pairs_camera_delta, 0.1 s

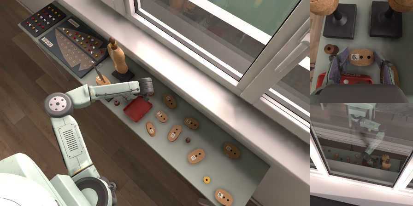R -146 -61 1100, -42 6 91, 61 -72 33, 70. Base. Camera 1006, -2 -40 -92

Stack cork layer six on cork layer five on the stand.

position x=+1 y=-1 z=-4 rotation rx=+0.0 ry=-0.1 rz=-0.1 grip=-3 | base forward=+0 left=+0 turn_left=+0.0
